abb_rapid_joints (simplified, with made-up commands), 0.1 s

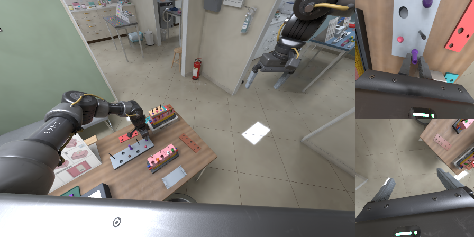R joints 126 34 -121 87 -84 30 136, 560 -337 1315, 0 0 -100, 0 100 0, 110. L joints 74 22 -121 70 -51 -2 88, 543 254 868, 0 0 -100, 80 60 0, 21. Torso joints 931. Base. Camera 126 3 1620, 62 3 -78, 4 -100 0
T_ROB_R: MoveAbsJ [126.3,34.0,-120.5,86.7,-83.6,29.8,136.3], v10, fine, tool0;
T_ROB_R: g_MoveTo 110.0;
T_ROB_L: MoveAbsJ [74.1,22.3,-120.8,69.7,-50.9,-2.0,88.1], v10, fine, tool0;
T_ROB_L: g_MoveTo 20.8;
Set_torso [931.0];
Set_base [0.0,0.0,0.0];

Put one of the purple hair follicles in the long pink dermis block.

T_ROB_L: g_MoveTo 0.0;
